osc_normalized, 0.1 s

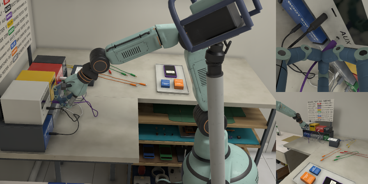R 550 200 1006, 60 19 -78, 62 -73 30, 1, tips 0 -7 133, 6 4 130, -7 7 134. Base. Camera -29 1102 1683, 24 -83 -51, -95 -31 6

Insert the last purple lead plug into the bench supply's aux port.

[0.007, 0.004, -0.009, 0.000, 0.000, 0.000, 1.00, 0.000, 0.000, 0.000, 0.000, 0.000, 0.000, 0.000, 0.000, 0.000, 0.000, 0.000, 0.000]
